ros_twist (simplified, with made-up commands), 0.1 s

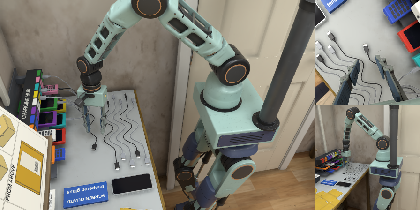R 494 -74 82, 4 13 -99, 96 -29 1, 47. Base. Camera 416 746 929, -15 -73 -67, -98 17 3

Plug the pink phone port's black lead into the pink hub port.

twist: {linear: {x: -0.002, y: 0.008, z: -0.004}, angular: {x: 0.00, y: 0.00, z: 0.00}}
gripper: {position: 0.047}
cmd_vel: {linear: {x: 0.000, y: 0.000}, angular: {z: 0.00}}
